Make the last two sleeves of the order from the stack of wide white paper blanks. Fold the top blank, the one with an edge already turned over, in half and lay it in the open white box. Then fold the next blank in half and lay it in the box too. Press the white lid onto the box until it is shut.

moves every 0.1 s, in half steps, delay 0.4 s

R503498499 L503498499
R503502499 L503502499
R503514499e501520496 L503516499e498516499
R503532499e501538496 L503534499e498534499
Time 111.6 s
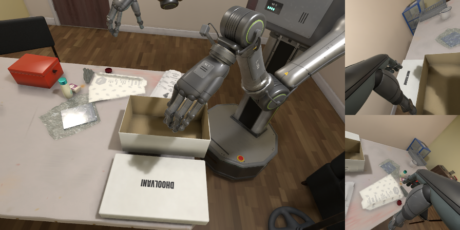C548 R457600466500600500422500438114t518487647i525624648m505625649r485625645l467623622e501590552 L516600345500600500578500562114t518513647i525376648m505376649r485375645l467377622e591608379

R503550499e501554496 L504552501e500550500
R503562499e505564496 L503562499e502558504
R503560499e505564496 L503560499e502558504
R504552501e502558497 L503554499e500552500
R504546501e501554496 L502548501e498550499
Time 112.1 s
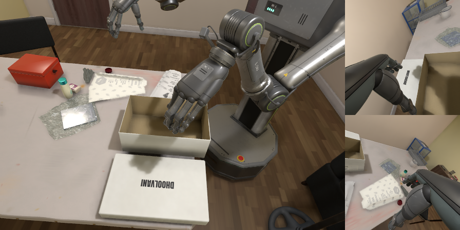C548 R457603466500600500422500438114t518487647i525624648m505625649r485625645l467623622e501593552 L516602345500600500578500562114t518513647i525376648m505376649r485375645l467377622e591610379

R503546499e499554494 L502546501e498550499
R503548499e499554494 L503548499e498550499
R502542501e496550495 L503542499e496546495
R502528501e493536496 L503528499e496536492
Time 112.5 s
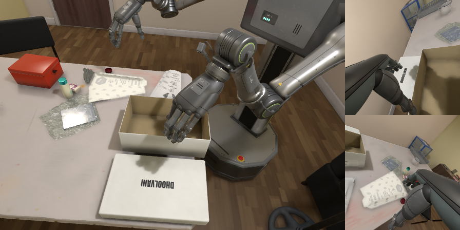C548 R457613466500600500422500438114t518487647i525624648m505625649r485625645l467623622e502603552 L516613345500600500578500562114t518513647i525376648m505376649r485375645l467377622e592620380

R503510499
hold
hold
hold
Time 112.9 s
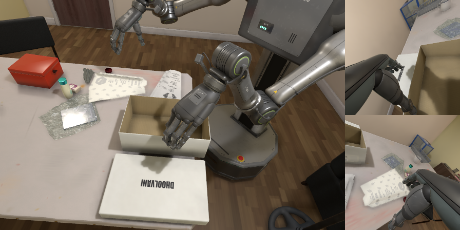C548 R457622466500600500422500438114t518487647i525624648m505625649r485625645l467623622e502612552 L516622345500600500578500562114t518513647i525376648m505376649r485375645l467377622e591629380

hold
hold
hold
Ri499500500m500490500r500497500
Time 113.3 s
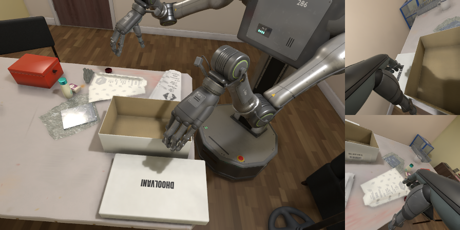C548 R457624466500600500422500438114t518487647i525624648m505625649r485625645l467623622e501614552 L516623345500600500578500562114t518513647i525376648m505376649r485375645l467377622e591631379

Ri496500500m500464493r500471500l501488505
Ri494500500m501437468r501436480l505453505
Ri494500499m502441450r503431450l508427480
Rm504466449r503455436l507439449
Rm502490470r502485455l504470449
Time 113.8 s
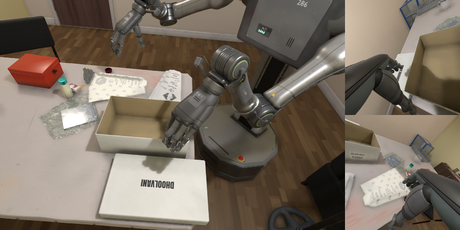C548 R457624466500600500422500438114t518487647i525624648m505619649r485623645l467623623e501614551 L516623345500600500578500562114t518513647i525376648m505376649r485375645l467377622e591631379

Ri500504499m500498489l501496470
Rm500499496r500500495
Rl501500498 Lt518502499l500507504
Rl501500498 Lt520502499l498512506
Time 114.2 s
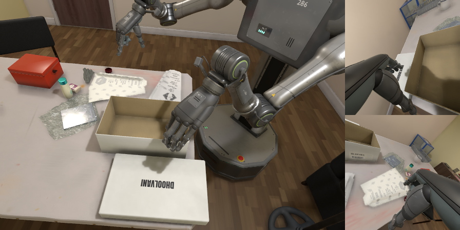C548 R457624466500600500422500438081t518487647i518620649m507553595r488548589l474545592e501614551 L516623345500600500578500562114t518513647i525376648m505376649r485375645l467377622e591631379

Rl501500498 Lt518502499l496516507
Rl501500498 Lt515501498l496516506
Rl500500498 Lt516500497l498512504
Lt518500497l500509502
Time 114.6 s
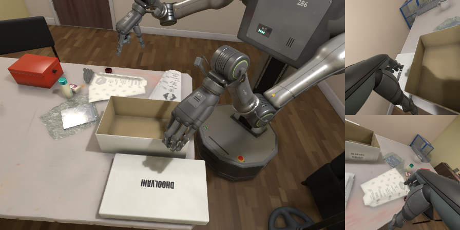C548 R457624466500600500422500438082t518487647i518623648m507552588r488548579l475545575e501614551 L516623345500600500578500562114t527514647i525376648m505376649r485375645l466381624e591631379

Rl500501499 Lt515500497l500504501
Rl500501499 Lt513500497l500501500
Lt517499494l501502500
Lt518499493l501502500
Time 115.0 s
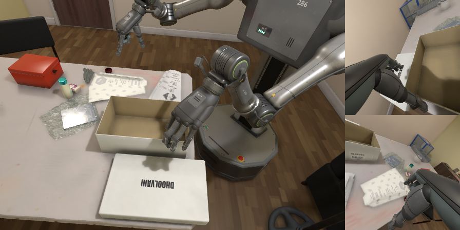C548 R457624466500600500422500438082t518487647i518623648m507552588r488548579l475545572e501614551 L516623345500600500578500562114t549515644i525376648m505376649r485375645l462399632e591631379

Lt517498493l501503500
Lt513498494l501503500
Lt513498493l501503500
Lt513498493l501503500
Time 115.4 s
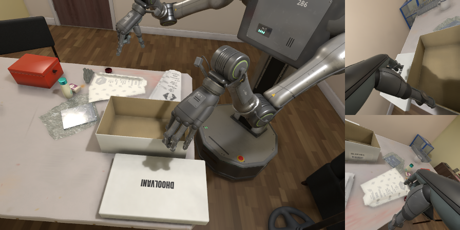C548 R457624466500600500422500438082t518487647i518623648m507552588r488548578l474546571e501614551 L516623345500600500578500562114t569514639i525376648m505376649r485375645l463403632e591631379

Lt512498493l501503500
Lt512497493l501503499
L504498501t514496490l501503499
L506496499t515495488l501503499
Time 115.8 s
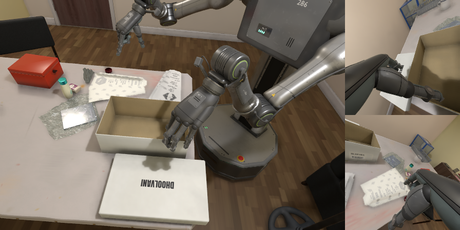C548 R457624466500600500422500438082t518487647i518623648m507552588r488548578l474546571e501614551 L516623345500600500578500562114t587512630i525376648m505376649r485375645l464407632e591631379

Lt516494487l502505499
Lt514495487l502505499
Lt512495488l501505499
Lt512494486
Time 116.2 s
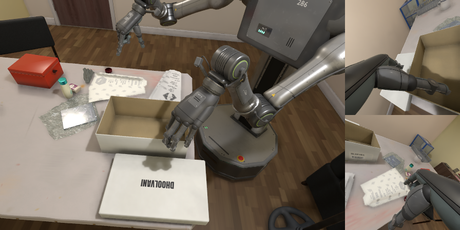C548 R457624466500600500422500438082t518487647i518623648m507552588r488548578l474546571e501614551 L516623345500600500578500562114t604508619i525376648m505376649r485375645l465411631e591631379

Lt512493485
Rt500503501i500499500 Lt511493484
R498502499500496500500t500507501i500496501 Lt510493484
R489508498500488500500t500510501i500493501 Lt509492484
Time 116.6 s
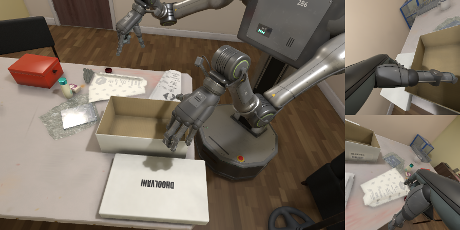C548 R457624466500600500422500438082t518487647i518623648m507552588r488548578l474546571e501614551 L516623345500600500578500562107t621501603i525376648m505376649r485375645l467417630e591631379

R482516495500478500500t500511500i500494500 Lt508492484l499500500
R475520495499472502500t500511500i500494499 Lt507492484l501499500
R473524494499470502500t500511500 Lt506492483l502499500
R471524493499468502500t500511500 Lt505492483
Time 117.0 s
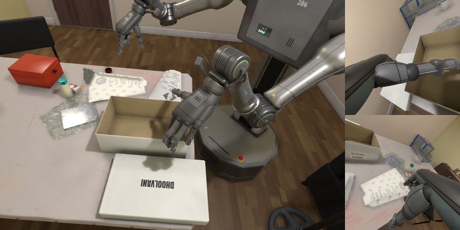C548 R457624466500600500422500437074t518492648i518617650m507552588r488548578l474546571e501614551 L516623345500600500578500562099t635492583i525376648m505376649r485375645l468417630e591631379

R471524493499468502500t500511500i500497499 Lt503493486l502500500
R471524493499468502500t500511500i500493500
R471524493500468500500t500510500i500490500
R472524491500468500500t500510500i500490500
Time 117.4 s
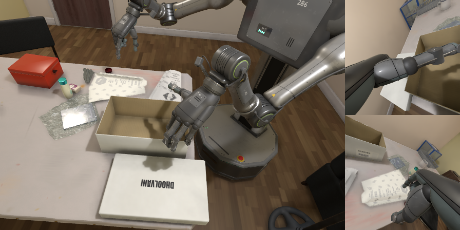C548 R452628465500600500434500425056t518506648i518608650m507552588r488548578l474546571e501614552 L516623345500600500578500562088t644482561i525376648m505376649r485375645l468417630e591631379

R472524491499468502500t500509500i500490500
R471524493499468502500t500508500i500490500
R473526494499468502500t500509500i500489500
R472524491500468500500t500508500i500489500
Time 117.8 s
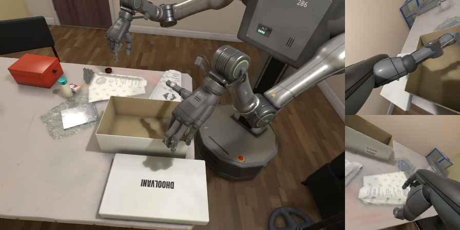C548 R446633464500600500450501413039t518519648i518600650m507552588r488548578l474546571e501615550 L516623345500600500578500562082t646476551i525376648m505376649r485375645l468417630e591631379

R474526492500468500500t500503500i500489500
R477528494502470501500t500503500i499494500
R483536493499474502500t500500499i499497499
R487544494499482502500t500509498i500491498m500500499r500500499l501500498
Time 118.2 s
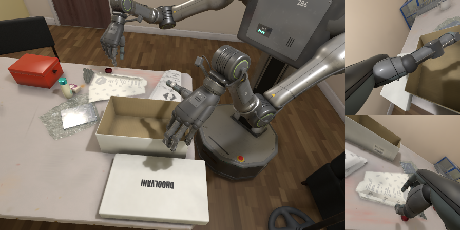C548 R441638462500600500468500405023t518529648i519588650m507552588r488548578l474546571e499616545 L516623345500600500578500562082t646476550i525376648m505376649r485375645l468417630e591631379

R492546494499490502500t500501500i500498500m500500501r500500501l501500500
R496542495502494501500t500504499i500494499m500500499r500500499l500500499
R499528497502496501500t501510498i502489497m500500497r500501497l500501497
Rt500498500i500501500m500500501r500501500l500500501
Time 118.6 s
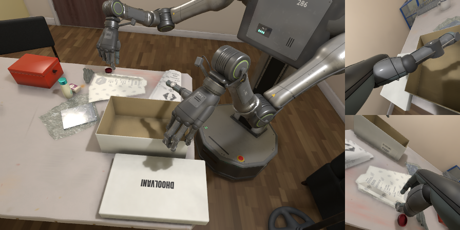C548 R437644461500600500485500401015t518533648i518580649m507552588r488548578l474546571e498616539 L516623345500600500578500562082t646476550i525376648m505376649r485375645l468417630e591631379

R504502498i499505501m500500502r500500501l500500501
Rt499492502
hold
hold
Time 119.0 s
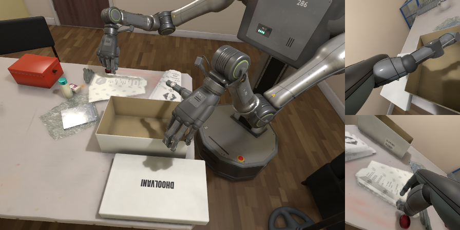C548 R436651460500600500489500401002t519541646i519569647m507551586r488548576l474547569e498619536 L516623345500600500578500562082t646476550i525376648m505376649r485375645l468417630e591631379

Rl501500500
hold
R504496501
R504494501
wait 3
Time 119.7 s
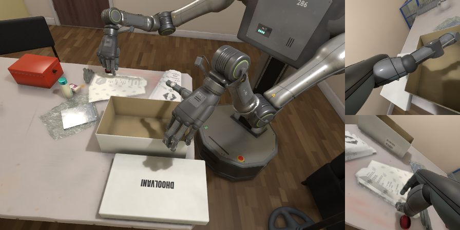C548 R436651460500600500490500401013t518533648i518577649m507552589r488548578l475547571e499620535 L516623345500600500578500562082t646476550i525376648m505376649r485375645l468417630e591631379

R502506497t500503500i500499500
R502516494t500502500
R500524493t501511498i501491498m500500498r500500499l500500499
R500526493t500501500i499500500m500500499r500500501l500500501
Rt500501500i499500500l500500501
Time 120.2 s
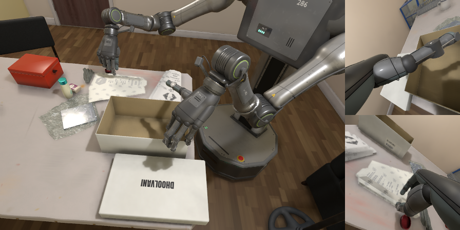C548 R436651460500600500490500401013t518533648i518577649m507552589r488548578l475547571e499620536 L516623345500600500578500562082t646476550i525376648m505376649r485375645l468417630e591631379

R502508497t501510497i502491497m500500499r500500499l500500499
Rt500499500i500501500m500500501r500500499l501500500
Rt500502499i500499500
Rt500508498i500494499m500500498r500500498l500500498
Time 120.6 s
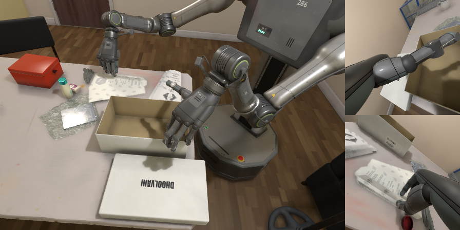C548 R436655459500600500490500401003t518540647i519571648m507552587r488548578l475547570e499621534 L516623345500600500578500562082t646476550i525376648m505376649r485375645l468417630e591631379

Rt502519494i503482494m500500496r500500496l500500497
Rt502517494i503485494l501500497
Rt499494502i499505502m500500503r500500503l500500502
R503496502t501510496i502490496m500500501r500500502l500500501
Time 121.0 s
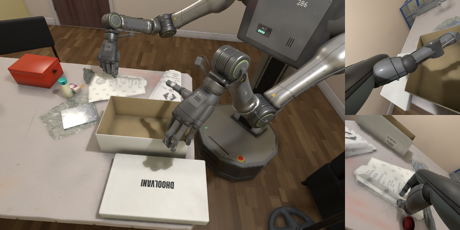C548 R436656459500600500490500401002t518541647i519571648m508552588r488548578l475546571e500622533 L516623345500600500578500562082t646476550i525376648m505376649r485375645l468417630e591631379

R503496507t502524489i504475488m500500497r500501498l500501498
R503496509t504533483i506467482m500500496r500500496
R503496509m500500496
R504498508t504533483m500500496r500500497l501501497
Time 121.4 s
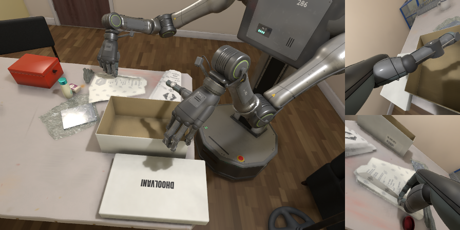C548 R436656459500600500490500401000t519549645i520565647m508552585r488548575l475547568e500622533 L516623345500600500578500562082t646476550i525376648m505376649r485375645l468417630e591631379

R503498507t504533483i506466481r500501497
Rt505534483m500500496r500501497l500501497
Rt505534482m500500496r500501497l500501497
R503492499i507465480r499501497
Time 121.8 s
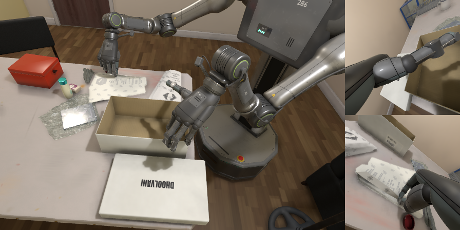C548 R436656460500600500490500401000t519550645i520564647m508552583r488548573l475547566e500622535 L516623345500600500578500562082t646476550i525376648m505376649r485375645l468417630e591631379

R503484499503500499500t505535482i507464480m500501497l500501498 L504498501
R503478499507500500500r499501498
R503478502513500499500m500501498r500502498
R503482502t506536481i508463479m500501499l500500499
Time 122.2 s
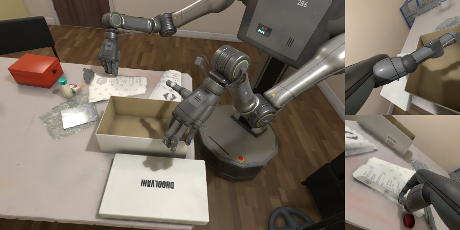C548 R436656461500600500490500401000t518550645i520565648m508552578r489549570l475549563e500622535 L516623345500600500578500562082t646476550i525376648m505376649r485375645l468417630e591631379

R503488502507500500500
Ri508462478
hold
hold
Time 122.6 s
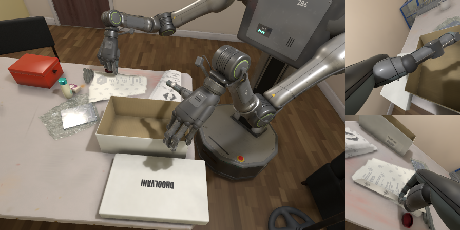C548 R436654461500600504489504401000t518550646i520565648m508553575r488550567l474550561e499621534 L516623345500600500578500562082t646476550i525376648m505376649r485375645l468417630e591631379

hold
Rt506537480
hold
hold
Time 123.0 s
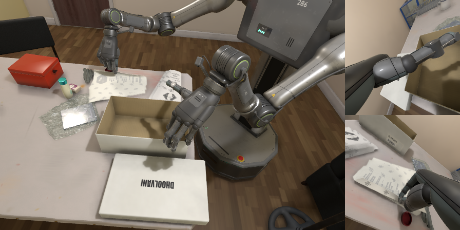C548 R436653462500600507489507401000t518551646i519565649m508554574r488551566l474550560e498620533 L516623345500600500578500562082t646476550i525376648m505376649r485375645l468417630e591631379

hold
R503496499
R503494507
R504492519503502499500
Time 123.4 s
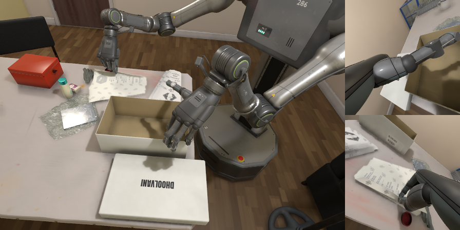C548 R436653461500600507490507401000t518551646i520564648m508554574r488551566l474550560e498620533 L516623345500600500578500562082t646476550i525376648m505376649r485375645l468417630e591631379

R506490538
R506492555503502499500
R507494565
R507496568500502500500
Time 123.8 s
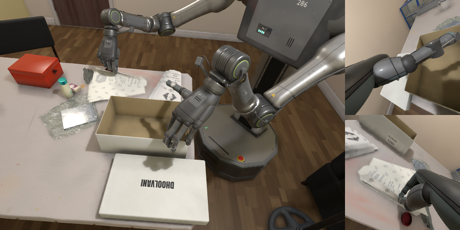C548 R436653462500600507490507401000t518551646i520564648m508554574r488551566l474550560e498620533 L516623345500600500578500562082t646476550i525376648m505376649r485375645l468417630e591631379

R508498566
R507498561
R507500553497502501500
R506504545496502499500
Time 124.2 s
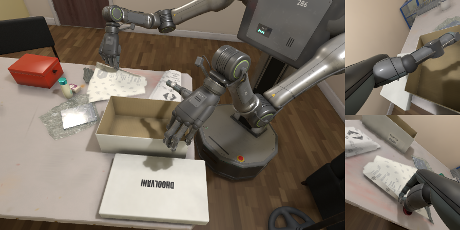C548 R437652470501600508488508401000t518551646i520564648m508554574r488551566l474550560e499618541 L516623345500600500578500562082t646476550i525376648m505376649r485375645l468417630e591631379

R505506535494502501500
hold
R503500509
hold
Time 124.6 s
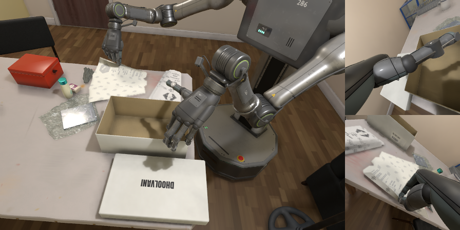C548 R437652481501600508488508401000t518551646i520564648m508554574r488551566l474550560e502615552 L516623345500600500578500562082t646476550i525376648m505376649r485375645l468417630e591631379

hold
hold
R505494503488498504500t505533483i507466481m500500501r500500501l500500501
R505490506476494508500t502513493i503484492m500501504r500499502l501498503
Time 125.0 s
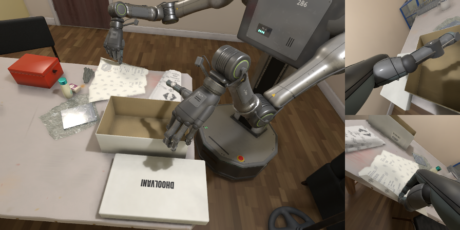C548 R438653485500600505487505401000t518551646i520564648m508554574r488551566l474550560e504613557 L516623345500600500578500562082t646476550i525376648m505376649r485375645l468417630e591631379

R508492510466494511500t500487501i499509500m500498507r500498508l501499505
R508494510461494512500t500476502i498520501m500498511r500496508l501498505
R506498509457496510500t500474502i498523501m500499506r500498509l500499504
R503500509456498509500t500483501i499516501
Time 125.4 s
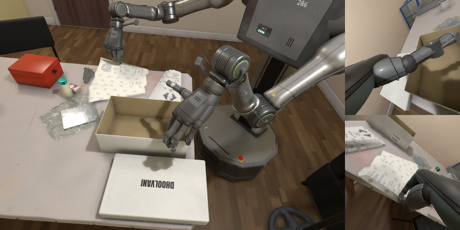C548 R438653485499600501487501401000t518551646i520564648m508554575r488551567l474550561e504613558 L516623345500600500578500562082t646476550i525376648m505376649r485375645l468417630e591631379

R502502508454498507500t500495500i500504500m499500503l500500502
R500504510454498507500m499500503l501500502
R500506510456500509500
R502506508456500509500m500500502l500500502
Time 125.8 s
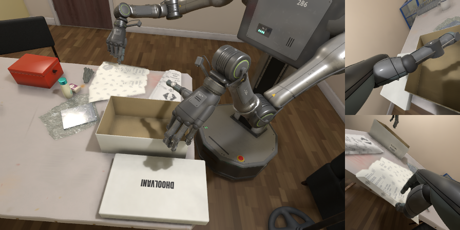C548 R438652486493597478492478403022t518528648i518584649m508552585r488547577l474547567e510611568 L516623345500600500578500562082t646476550i525376648m505376649r485375645l468417630e591631379

R502508508456500509500l500500502
R503508507454498510500
R501508506454498510500l501499501
R501508506454498507500
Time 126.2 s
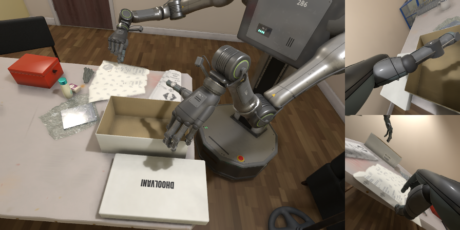C548 R438653486489588453494452412025t518526648i518586649m507552587r488548578l475547569e515613573 L516623345500600500578500562082t646476550i525376648m505376649r485375645l468417630e591631379

R501508506454498507500
R502508504456498509500
R501508503458500508500
R502506501464500507500
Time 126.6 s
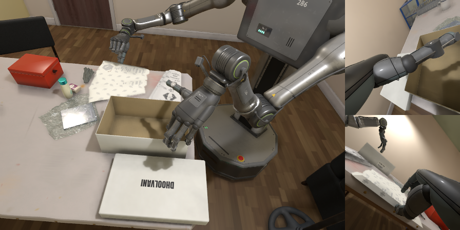C548 R438654486485571431498430429025t518526648i518585649m507552588r488548578l475547571e519619572 L516623345500600500578500562082t646476550i525376648m505376649r485375645l468417630e591631379

R502502501475500505500
hold
hold
hold
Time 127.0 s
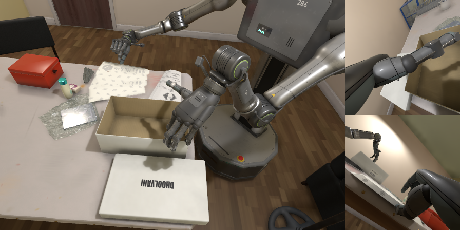C548 R437654487483549415502414450025t518526648i518585649m507552588r488548578l475546571e519626564 L516623345500600500578500562082t646476550i525376648m505376649r485375645l468417630e591631379

hold
R502506508t500503500i500497500
R501514513t500504500i500496500
R502528504i500496500
R505536489t500503500i500496500
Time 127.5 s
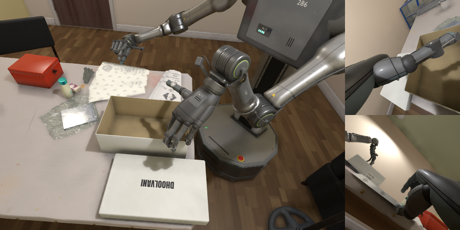C548 R437654487482542411504410457025t518526648i518585649m507552588r488548578l475546571e519629560 L516623345500600500578500562082t646476550i525376648m505376649r485375645l468417630e591631379

R505536479t500503500i500495500
R503528481t500503500
R503516492i500497499
R503508507t501512497i501487496m500500497r500500498l500501498
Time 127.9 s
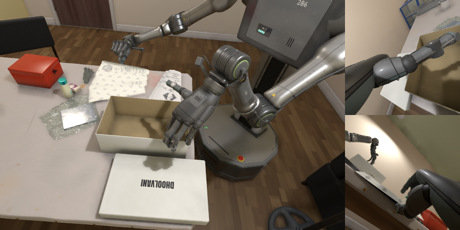C548 R437657488482542411504410457020t518530648i518582649m507552588r488548578l475546571e518629559 L516623345500600500578500562082t646476550i525376648m505376649r485375645l468417630e591631379

R502502518t500501500i499500500m500500501r500500501l500501500
R501498523t500504499i500496499m500500499r500500499
R500498522t501510497i502490497m500500497r500501497l500500498
R501498520t499497501i499503501m500500501r500500501l500499501
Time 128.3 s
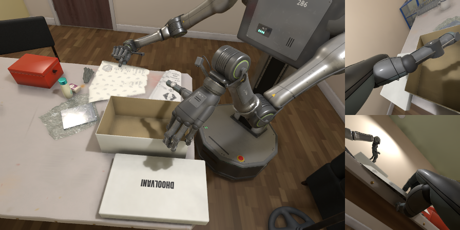C548 R437663485482542411504410457014t518532648i519578649m507552588r488548578l475546571e517632553 L516623345500600500578500562082t646476550i525376648m505376649r485375645l468417630e591631379

R501498513t499494502m500500502r500500502
Ri498510503l500500502
R502496501
hold
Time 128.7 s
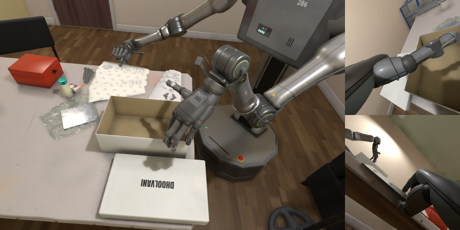C548 R437664489482542411504410457004t519539646i519571647m507552586r488548577l475547570e517631554 L516623345500600500578500562082t646476550i525376648m505376649r485375645l468417630e591631379

hold
R505484489t500506500i500496500
R506474480497500501500i500495500
R507470476494500501500t500506500i500495500
R506470477493500500500t500505500i500494500
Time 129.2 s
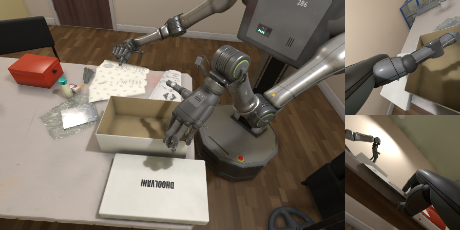C548 R437664490482542411504410457013t517534648i518577649m508552589r488548579l474547571e516631554 L516623345500600500578500562082t646476550i525376648m505376649r485375645l468417630e591631379

R503468485t500505500i501494500
R504460491t500505500i501494500
R503452495t500505500i501494500
R504446493t500507499i500494500
